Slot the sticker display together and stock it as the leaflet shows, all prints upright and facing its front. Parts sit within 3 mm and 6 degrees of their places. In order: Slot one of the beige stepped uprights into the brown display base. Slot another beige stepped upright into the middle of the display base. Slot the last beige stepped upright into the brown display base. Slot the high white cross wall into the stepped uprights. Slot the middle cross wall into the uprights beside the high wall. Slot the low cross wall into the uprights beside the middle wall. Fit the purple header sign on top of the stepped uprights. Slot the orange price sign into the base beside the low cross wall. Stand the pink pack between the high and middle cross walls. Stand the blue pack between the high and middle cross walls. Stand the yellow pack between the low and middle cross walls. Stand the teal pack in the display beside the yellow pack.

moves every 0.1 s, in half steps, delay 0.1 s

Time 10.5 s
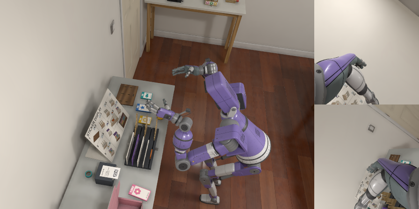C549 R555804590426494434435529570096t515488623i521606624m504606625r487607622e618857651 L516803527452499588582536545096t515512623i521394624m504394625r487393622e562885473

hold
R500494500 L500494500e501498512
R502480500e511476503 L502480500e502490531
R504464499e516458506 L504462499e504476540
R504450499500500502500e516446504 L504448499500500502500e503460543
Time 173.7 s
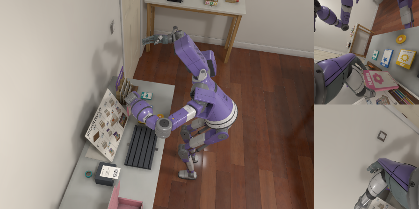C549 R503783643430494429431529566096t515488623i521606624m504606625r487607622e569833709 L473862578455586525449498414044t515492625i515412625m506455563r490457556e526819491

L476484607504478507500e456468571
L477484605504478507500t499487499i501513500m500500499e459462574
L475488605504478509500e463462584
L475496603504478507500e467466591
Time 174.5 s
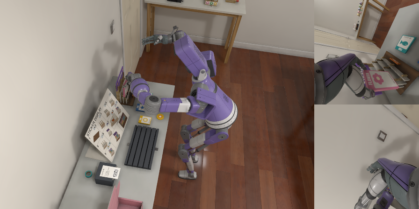C549 R503783643430494429431529566096t515488623i521606624m504606625r487607622e568833709 L462860622442581513478500403044t513492624i515412625m506455562r490457556e510807525

L490510535501492504500
L495504514t502488499
hold
L498500500
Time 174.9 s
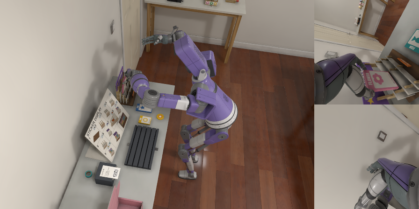C549 R503783643430494429431529566096t515488623i521606624m504606625r487607622e568833709 L460862631440579510484500401044t514492624i515412625m506455562r490457556e508808535

hold
hold
hold
L494502500e500498502
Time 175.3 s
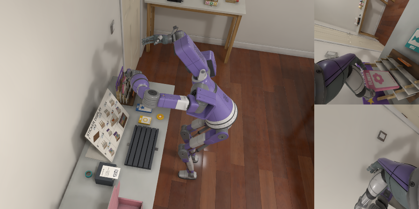C549 R503783643430494429431529566096t515488623i521606624m504606625r487607622e569834709 L460862631440579510484500401044t515492624i515412626m506455562r490457556e508808535

L485504500500498502500e500498506
L480506501
L480506503502498500500
L484508502
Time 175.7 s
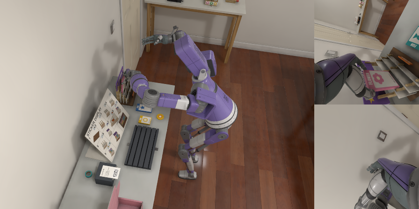C549 R503783643430494429431529566096t515488623i521606624m504606625r487607622e569833709 L457863631439578510485500401044t515492624i515412626m506455562r490457556e508808536

L488510501
L494514500
L502518500
L504514499
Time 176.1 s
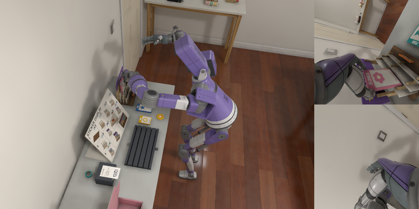C549 R503783643430494429431529566096t515488623i521606624m504606625r487607622e569833709 L455865631439579510485501401044t515492624i515412626m506455562r490457556e508810537

L502508500
hold
hold
Lt499487500
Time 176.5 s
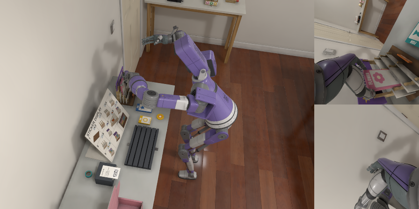C549 R503783643430494429431529566096t515488623i521606624m504606625r487607622e569833709 L455867631439579510485501401044t515492624i515412626m506455562r490457556e508811537

hold
L500502500
L503520497500500498500
L507538496499500494500
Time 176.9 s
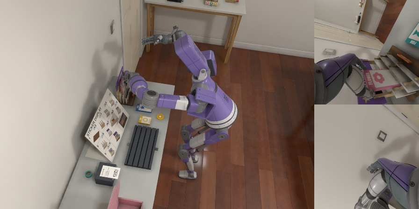C549 R503783643430494429431529566096t515488623i521606624m504606625r487607622e569833709 L455868631439579510485501401044t514492624i515412626m506455562r490457556e508811537

L507550496498500492500e497518505
L508550498500500494500
L510548499499500494500
L510540498499500494500
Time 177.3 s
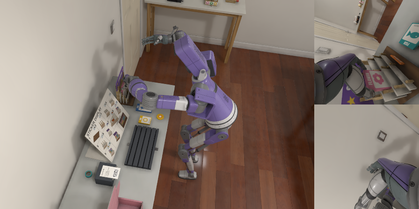C549 R503784643430494429431529566096t515488623i521606624m504606625r487607622e569834709 L457878631443582510485501401044t514492624i515412626m506455562r490457556e507815537

L506528499
L502514500500500498500
hold
L500500500t502487499
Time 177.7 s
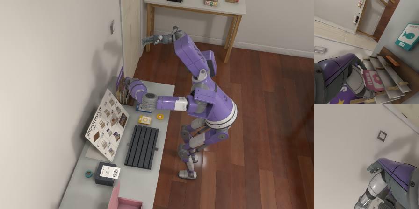C549 R503783643430494429431529566096t515488623i521606624m504606625r487607622e569833709 L458883630445583509485501401044t513492624i515412625m506455562r490457556e507818538

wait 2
Lt500494500i500506500
Lt499500500i500501500
Lt499501500i500499500
Lt499501500i500498500
Lt500502500i500498500
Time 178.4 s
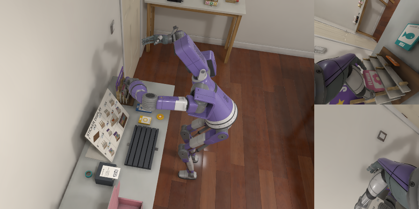C549 R503783643430494429431529566096t515488623i521606624m504606625r487607622e569833709 L458883630445583509485501401046t514494624i515411625m506455562r490457556e507819538

Lt500503500i500497500
Lt500504500i500497500
Lm500501502r500501502
Lt501503500m500501507r500501505
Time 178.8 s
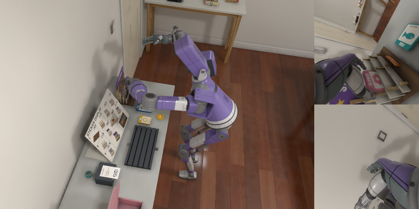C549 R503783643430494429431529566096t515488623i521606624m504606625r487607622e569833709 L458883630445583509485501401051t514497624i515407625m506455562r490457556e507819538

Lm500502507r500503507
Lm500501507r500502506
Lm500500505r500501504
L506490499m500499504r500500503
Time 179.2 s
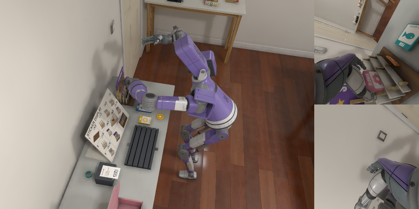C549 R503783643430494429431529566096t515488623i521606624m504606625r487607622e569833709 L458883630445583509485501401052t515499624i515407625m507457571r490460564e507818538

L516472496
L522458497
L522456497
L516468498
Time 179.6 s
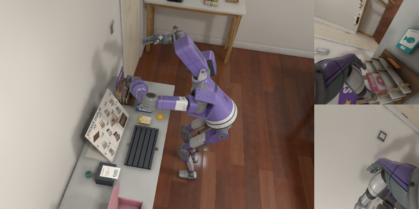C549 R503783643430494429431529566096t515488623i521606624m504606625r487607622e569833709 L461877630445583509485501401053t515500624i515407625m506456574r490460566e507815536

L508482498e503484495
Le502488500
hold
hold
